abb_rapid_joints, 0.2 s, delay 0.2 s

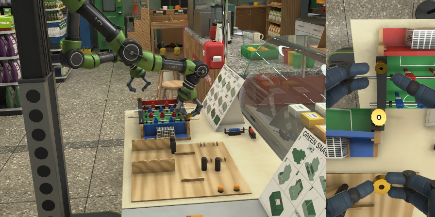R joints -14 34 43 6 -110 6, 590 -80 932, 12 6 -99, 98 12 12, 16, tips 0 -17 130, 12 15 130, -12 16 131. L joints 40 -18 109 30 -64 127, 354 387 941, 0 2 -100, 99 -10 0, 31, tips 0 25 129, 12 -24 131, -12 -23 131. Torso joints 822. Base. Camera 340 -1879 1559, 6 95 -31, 100 -8 -4
T_ROB_R: MoveAbsJ [-13.8,34.1,43.4,6.0,-109.9,5.9], vmax, fine, tool0;
T_ROB_R: g_MoveTo 15.8;
T_ROB_R: Set_thumb [0.0,-17.1,129.9];
T_ROB_R: Set_index [11.5,15.1,130.1];
T_ROB_R: Set_middle [-11.5,16.5,130.5];
T_ROB_L: MoveAbsJ [39.9,-17.9,109.2,30.0,-63.9,127.2], vmax, fine, tool0;
T_ROB_L: g_MoveTo 31.1;
T_ROB_L: Set_thumb [0.0,24.7,129.4];
T_ROB_L: Set_index [11.5,-23.8,131.0];
T_ROB_L: Set_middle [-11.5,-23.1,131.0];
Set_torso [822.0];
Set_base [0.0,0.0,0.0];

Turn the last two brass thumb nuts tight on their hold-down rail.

T_ROB_R: MoveAbsJ [-20.7,28.1,51.2,-13.6,-109.5,-29.4], vmax, fine, tool0;
T_ROB_R: g_MoveTo 0.3;
T_ROB_R: Set_thumb [0.0,-11.2,127.0];
T_ROB_R: Set_index [11.5,10.1,127.3];
T_ROB_R: Set_middle [-11.5,9.7,126.8];
T_ROB_L: MoveAbsJ [38.9,-18.0,105.6,31.8,-61.3,125.0], vmax, fine, tool0;
T_ROB_L: g_MoveTo 30.8;
T_ROB_L: Set_thumb [0.0,25.1,129.2];
T_ROB_L: Set_index [11.5,-23.6,130.3];
T_ROB_L: Set_middle [-11.5,-23.9,130.3];
Set_base [-0.1,0.0,0.0];
